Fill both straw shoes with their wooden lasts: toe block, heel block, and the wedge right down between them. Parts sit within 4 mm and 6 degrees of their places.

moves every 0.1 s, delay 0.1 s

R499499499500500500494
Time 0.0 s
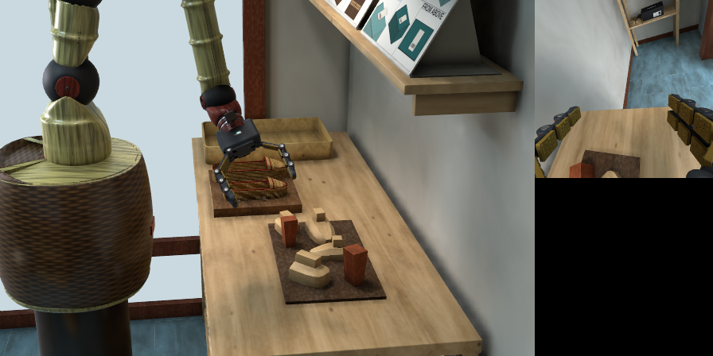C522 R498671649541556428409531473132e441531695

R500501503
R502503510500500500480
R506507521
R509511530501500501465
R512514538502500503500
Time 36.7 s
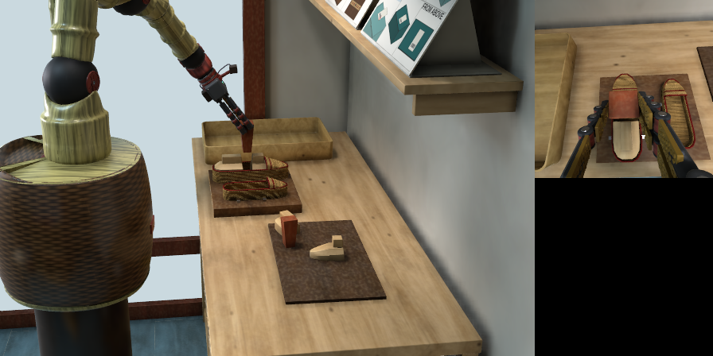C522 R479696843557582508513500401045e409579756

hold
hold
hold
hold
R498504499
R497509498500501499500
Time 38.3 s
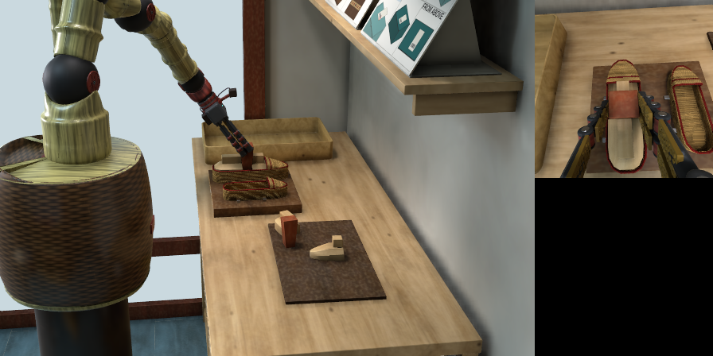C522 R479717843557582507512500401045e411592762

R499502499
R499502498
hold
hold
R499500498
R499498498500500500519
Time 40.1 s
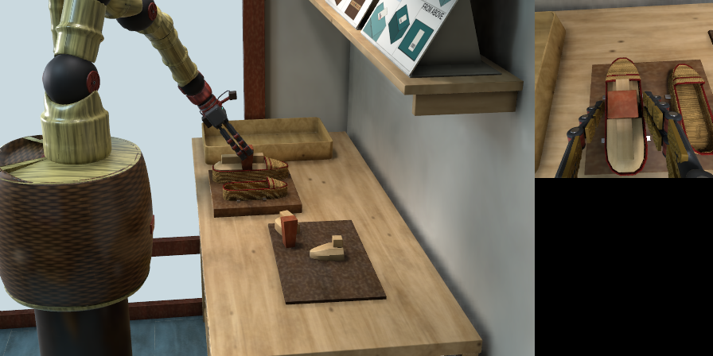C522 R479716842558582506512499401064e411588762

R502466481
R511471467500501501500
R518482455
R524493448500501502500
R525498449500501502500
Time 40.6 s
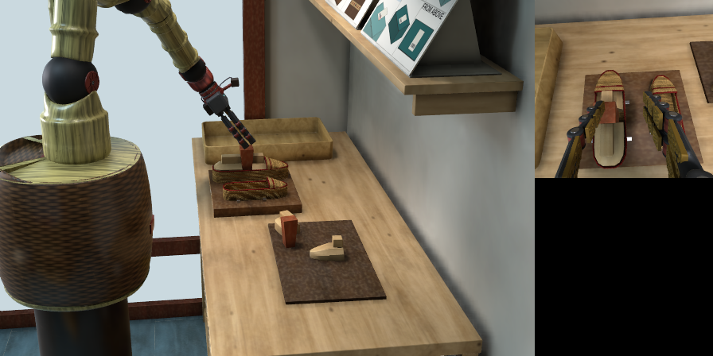C522 R482704830557582507512500401064e412577753

R526502449
R525505450499502501497
R525506449499502502500
R525505450499502502500
R525505449
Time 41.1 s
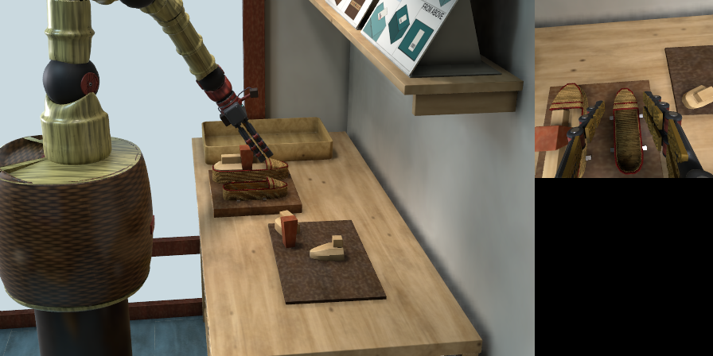C522 R496706805554584506510500401064e418571740

R525505449500502501496
R525506449500502502500
R525506450
R525506449499501501500
R525505449499501501500
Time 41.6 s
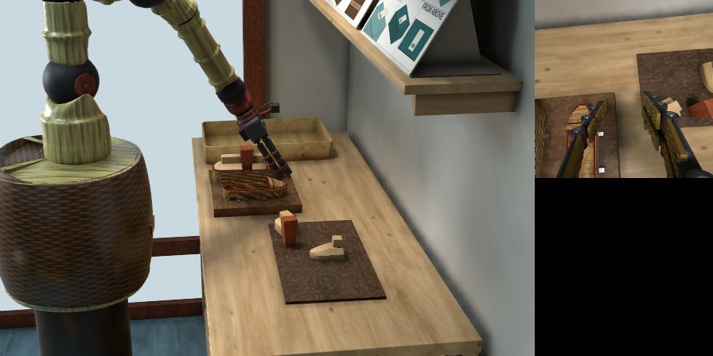C522 R510710779551586505508501400060e425570729

R525505450499502502500
R525506450499502502497
R525505450
R524506449500501501500
R525505449500502501500
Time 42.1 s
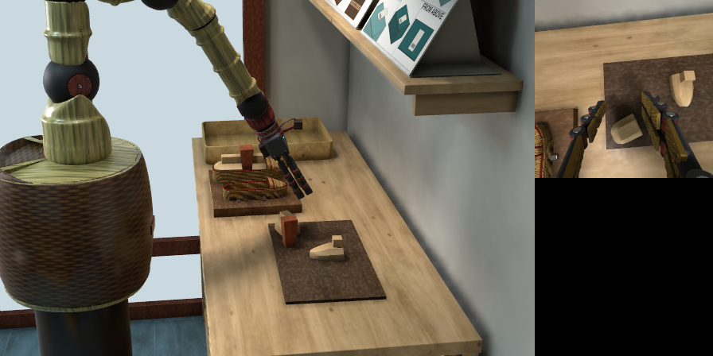C522 R525714751548588503506500400060e437569717

R525506449500502502500
R525508450
R525509452499501501500
R521510456
R517510463499501500500
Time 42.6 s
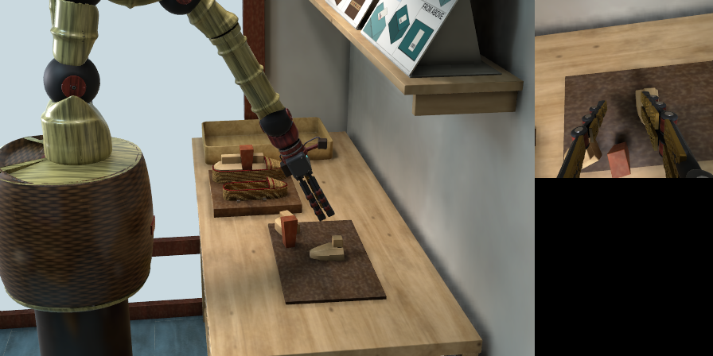C522 R538719728545589503504501400057e449570709

R510511475
R506509485
R501506494
hold
hold
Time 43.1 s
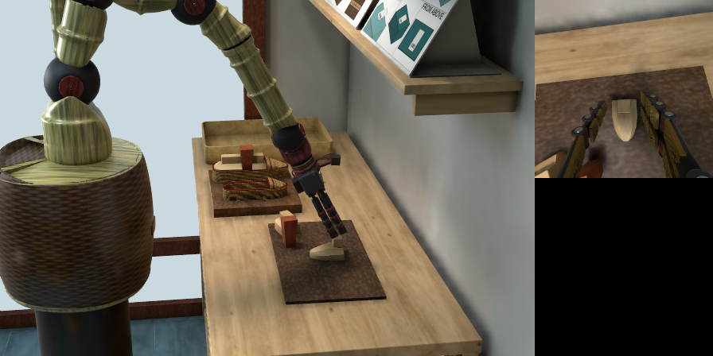C522 R543725716545589502504500400057e454575703

hold
R499505498500500500488
R500510497
R500514498
R501512499
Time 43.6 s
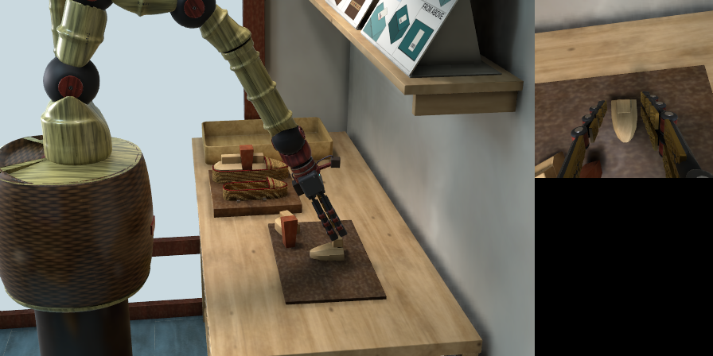C522 R544727716545589501504500400057e455578703

R500511499
R500507499
R500503499
hold
hold
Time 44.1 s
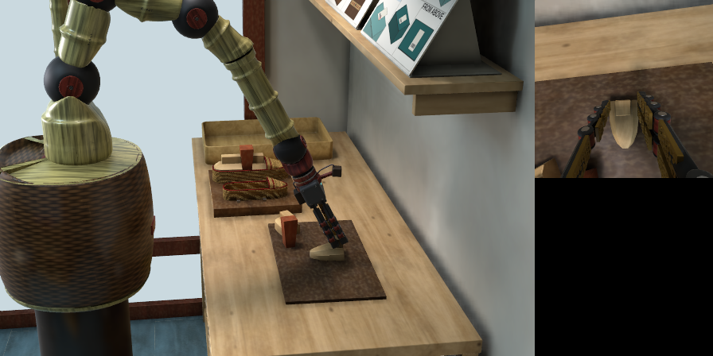C522 R545732716545589501504500400045e456583704

R498498499500499500468
hold
hold
R499499499
hold
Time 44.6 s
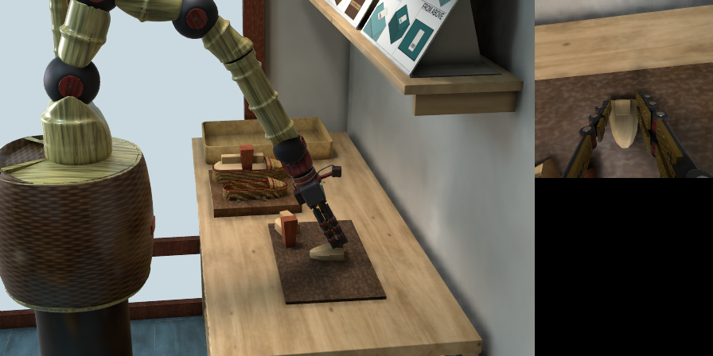C522 R544732716545589502504500400039e456582703

hold
hold
hold
hold
hold
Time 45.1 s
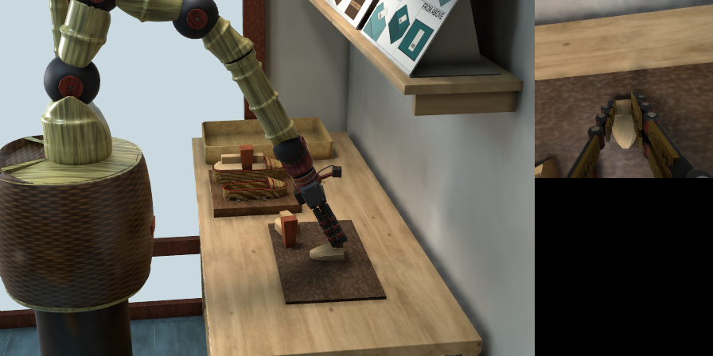C522 R545732716545589502504500400025e456583703

hold
hold
R499488499
R498477500
R496461503
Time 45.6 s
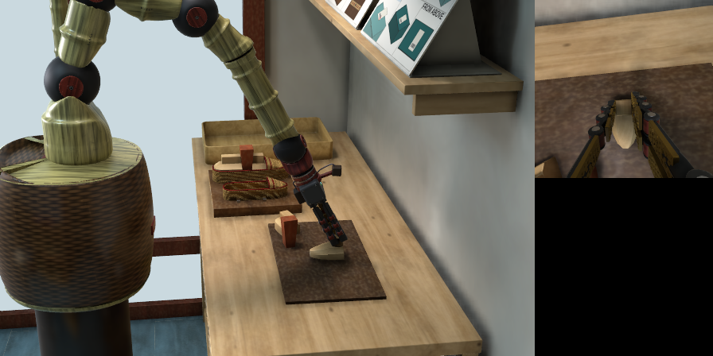C522 R545728716545589502504500400025e455579703

R490453508501498500500
R484452517501490499500
R477458524500481499500
R476470525500475499500
R478480522501472498500
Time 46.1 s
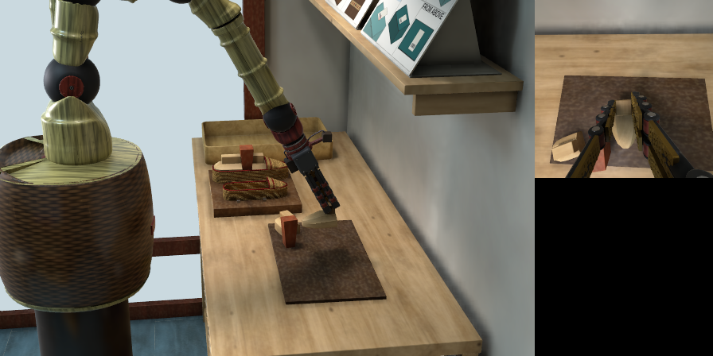C522 R538709724546588510522500402025e449562704

R480489520501470499500
R480491520502470499500
R480493521502470499500
R479496521502470498500
R479496522502470498500
